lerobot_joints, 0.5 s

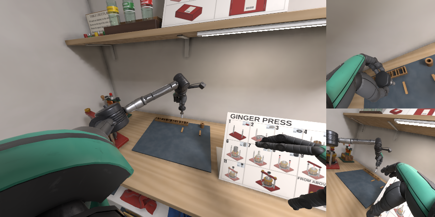R joints 66 65 -61 131 106 -29 -3, 375 1 272, -4 64 -77, 49 68 54, 96, tips 15 -12 123, 21 106 124, 4 106 125, -13 107 122, -28 104 102. L joints 68 58 -50 86 42 -86 58, 593 427 193, 1 1 -100, -76 -65 -1, 37, tips 15 -21 124, 25 -74 125, 6 -74 125, -10 -42 56, -22 -41 51. Torso joints 293. Base. Head 46 26. Camera 99 66 526, 59 64 -48, 71 -70 -5
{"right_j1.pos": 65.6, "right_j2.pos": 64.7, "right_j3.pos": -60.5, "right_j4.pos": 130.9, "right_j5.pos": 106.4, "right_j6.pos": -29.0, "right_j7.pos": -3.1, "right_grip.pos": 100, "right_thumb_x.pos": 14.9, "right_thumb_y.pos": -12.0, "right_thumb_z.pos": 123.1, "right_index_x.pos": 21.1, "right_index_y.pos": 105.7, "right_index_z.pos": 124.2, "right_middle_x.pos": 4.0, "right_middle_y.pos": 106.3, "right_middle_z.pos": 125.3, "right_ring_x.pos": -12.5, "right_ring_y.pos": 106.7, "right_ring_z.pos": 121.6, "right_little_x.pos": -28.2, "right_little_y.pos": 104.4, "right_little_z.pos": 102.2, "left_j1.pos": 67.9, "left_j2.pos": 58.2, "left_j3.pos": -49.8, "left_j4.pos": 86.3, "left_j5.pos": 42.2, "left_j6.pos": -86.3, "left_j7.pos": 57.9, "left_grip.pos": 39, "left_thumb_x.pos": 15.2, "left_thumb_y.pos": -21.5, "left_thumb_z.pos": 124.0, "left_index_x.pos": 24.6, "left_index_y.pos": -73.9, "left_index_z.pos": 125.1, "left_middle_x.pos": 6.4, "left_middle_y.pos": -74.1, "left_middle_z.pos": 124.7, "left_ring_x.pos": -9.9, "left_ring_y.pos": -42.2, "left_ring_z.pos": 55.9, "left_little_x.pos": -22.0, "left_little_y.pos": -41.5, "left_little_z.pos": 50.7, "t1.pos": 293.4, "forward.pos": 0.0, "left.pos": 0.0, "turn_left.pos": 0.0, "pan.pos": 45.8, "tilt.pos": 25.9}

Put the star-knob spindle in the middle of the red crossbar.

{"right_j1.pos": 65.4, "right_j2.pos": 64.7, "right_j3.pos": -60.7, "right_j4.pos": 130.9, "right_j5.pos": 106.4, "right_j6.pos": -28.9, "right_j7.pos": -3.3, "right_grip.pos": 100, "right_thumb_x.pos": 14.9, "right_thumb_y.pos": -12.0, "right_thumb_z.pos": 123.1, "right_index_x.pos": 21.1, "right_index_y.pos": 105.6, "right_index_z.pos": 124.2, "right_middle_x.pos": 3.9, "right_middle_y.pos": 106.3, "right_middle_z.pos": 125.3, "right_ring_x.pos": -12.6, "right_ring_y.pos": 106.7, "right_ring_z.pos": 121.6, "right_little_x.pos": -28.2, "right_little_y.pos": 104.3, "right_little_z.pos": 102.2, "left_j1.pos": 62.2, "left_j2.pos": 79.2, "left_j3.pos": -45.8, "left_j4.pos": 101.1, "left_j5.pos": 52.0, "left_j6.pos": -89.7, "left_j7.pos": 66.7, "left_grip.pos": 24, "left_thumb_x.pos": 17.3, "left_thumb_y.pos": -47.8, "left_thumb_z.pos": 116.0, "left_index_x.pos": 22.6, "left_index_y.pos": -59.7, "left_index_z.pos": 122.1, "left_middle_x.pos": 6.1, "left_middle_y.pos": -60.7, "left_middle_z.pos": 120.8, "left_ring_x.pos": -10.0, "left_ring_y.pos": -42.4, "left_ring_z.pos": 55.8, "left_little_x.pos": -21.7, "left_little_y.pos": -41.5, "left_little_z.pos": 50.6, "t1.pos": 294.8, "forward.pos": 0.1, "left.pos": -0.1, "turn_left.pos": 0.0, "pan.pos": 45.6, "tilt.pos": 25.8}
